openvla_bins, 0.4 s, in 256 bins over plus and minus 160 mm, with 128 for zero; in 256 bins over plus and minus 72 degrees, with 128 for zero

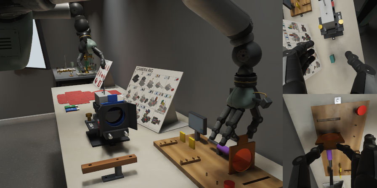R 298 119 753, 4 98 21, -94 11 -32, 28, tips 0 -24 144, 23 89 140, 0 22 146, -23 89 140. L -239 -132 1267, 28 94 -22, -96 27 -6, 80, tips 0 49 145, 23 -48 147, 0 -48 147, -23 -48 147. Base. Camera 406, -5 -98 -21

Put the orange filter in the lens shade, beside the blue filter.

128 117 126 128 128 128 27 128 128 128 128 126 129 128 128 128 128 123 131 128 128 128 128 128 128 163 128 128 128 128 128 128 128 128 128 128 128 128 128 128 128
